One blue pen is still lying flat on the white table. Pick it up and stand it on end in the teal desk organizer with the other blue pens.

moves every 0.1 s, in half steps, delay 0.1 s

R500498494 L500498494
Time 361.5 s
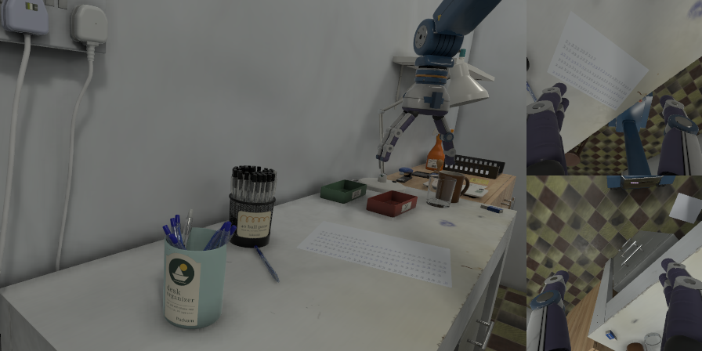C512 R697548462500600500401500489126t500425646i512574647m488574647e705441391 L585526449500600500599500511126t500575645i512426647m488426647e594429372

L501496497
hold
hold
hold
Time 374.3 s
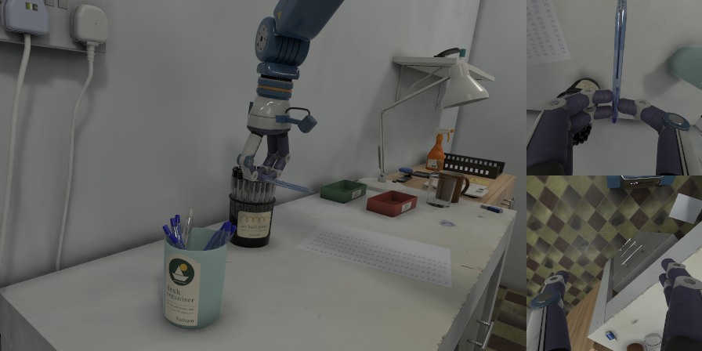C512 R697548462500600500401500489126t500425646i512574647m488574647e705442391 L503537415493600505446501416004t500512629i512491630m488492631e540439345

L489458457506464517500
L491462457507466521500
L491464457506468523500
L489466457504468524500
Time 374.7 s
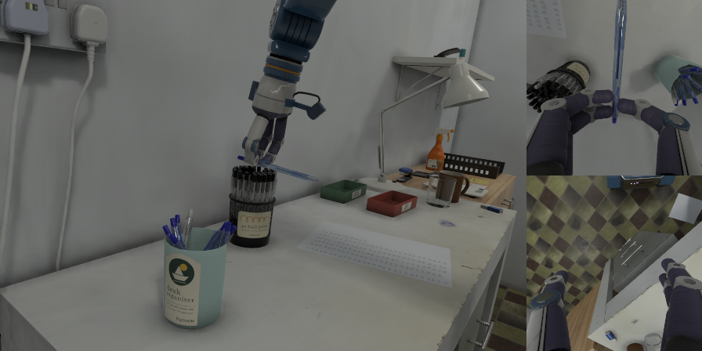C512 R697548462500600500401500489126t500425646i512574647m488574647e705442391 L501530410480598508467501405004t500512629i512491630m488492631e536434333

L487468456504466524500
L488470455502466525500
L488472453502468525500
L488474453500468523500t500496499i500505497m500505497
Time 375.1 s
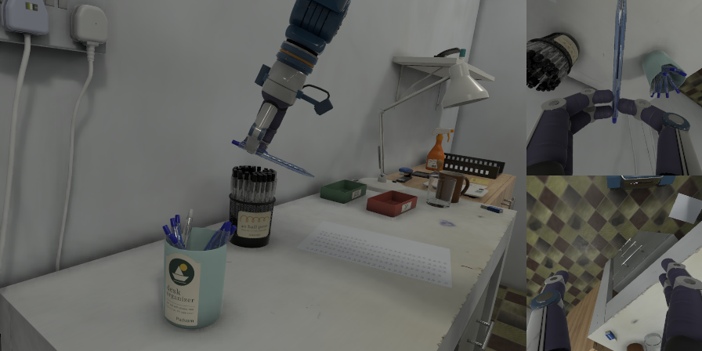C512 R697548462500600500401500489126t500425646i512574647m488574647e705442391 L498524404462592504489500401004t500512629i512491630m488492631e534433325

L485474452500468523500
L485476452498468524500
L483478451496468525500
L483480453496468525500t500494497m500505497
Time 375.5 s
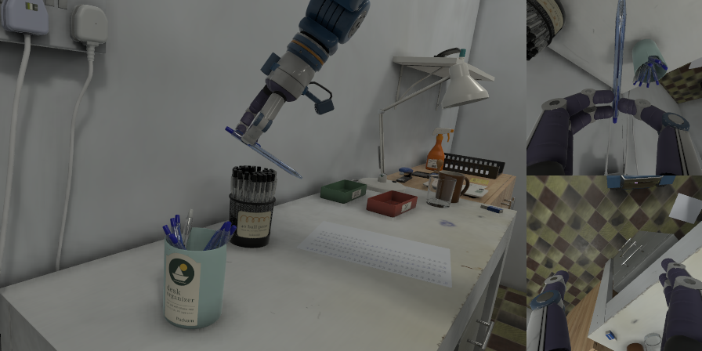C512 R697548462500600500401500489126t500425646i512574647m488574647e705442391 L495519397447585495511501401003t500513630i512492630m488492630e533432322

L483480453494468525500
L485482452493468524500
L483482451492468524500
L481482452492468524500
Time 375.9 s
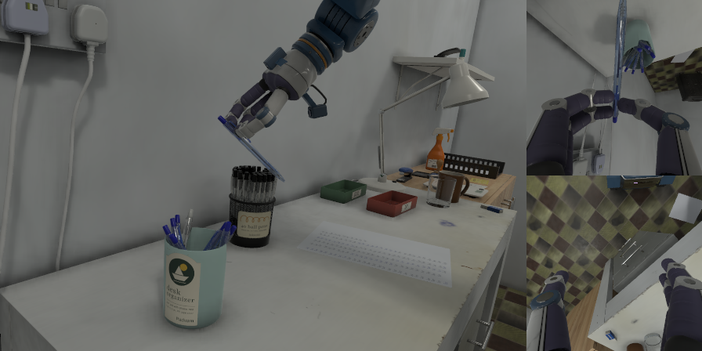C512 R697548462500600500401500489126t500425646i512574647m488574647e705442391 L492515389436574480533502405003t500513630i512492630m488492630e535430325

L481486452490470525500
L481486445489476527500
L479486440485482531500
L475488435485488535500
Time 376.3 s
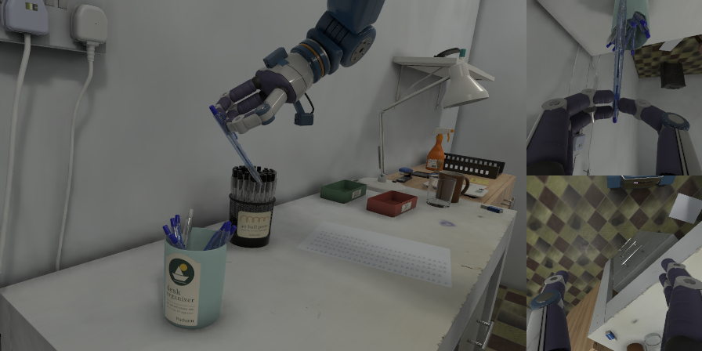C512 R697548462500600500401500489126t500425646i512574647m488574647e705442391 L488513381429559463549504413003t500513630i512492630m488492630e537431330

L475490435483494536500
L476492438483496536500
L477494442484496538500
L480496450484498538500
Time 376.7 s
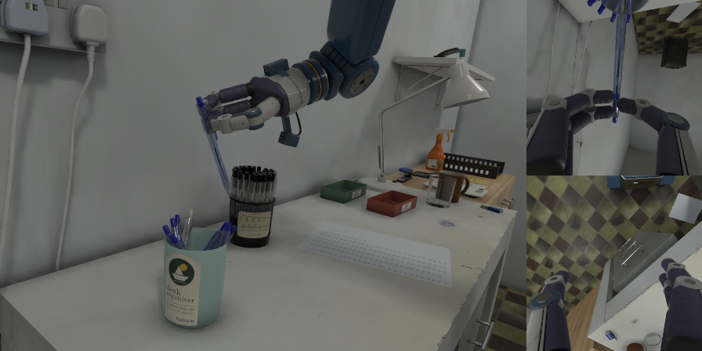C512 R697547462500600500401500489126t500425646i512574647m488574647e705442391 L484511370418536454551507414003t500513630i512492630m488492630e533436329

L485498457485498535500
L487498464487498530500
L490498472492498524500
L492498477493498515500
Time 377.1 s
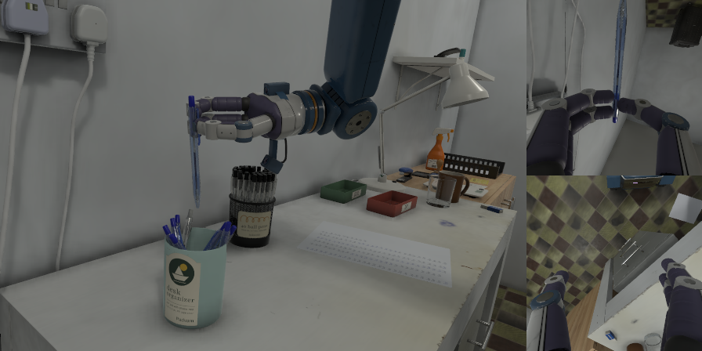C512 R697548462500600500401500489126t500425646i512574647m488574647e705442391 L481511364413512452550512414003t500513630i512492630m488492630e532443333

L496498482495500510500
L497496486
hold
hold
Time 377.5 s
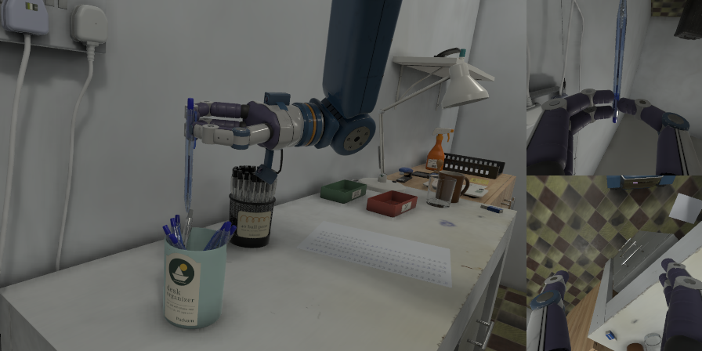C512 R697548462500600500401500489126t500425646i512574647m488574647e705442391 L481512363413505452549513414003t500513630i512492630m488492630e532445335

L497494491
L498498494
L502504499
L506516504
L507528508
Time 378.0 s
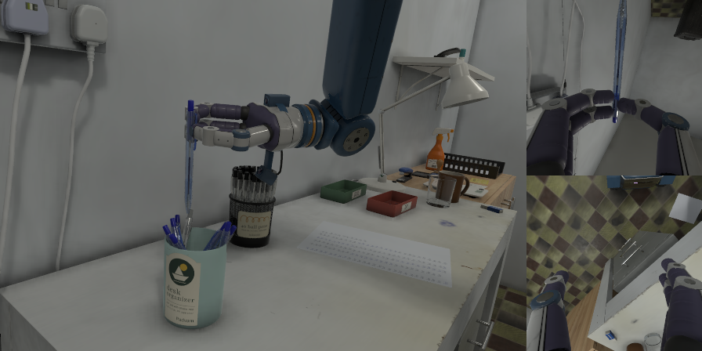C512 R697547462500600500401500489126t500425646i512574647m488574647e705442391 L481513363413505452549513414003t500513630i512492630m488492630e533445337

L505536509
L502540506
L501542502t500493496i500504499m500505498
L500542500
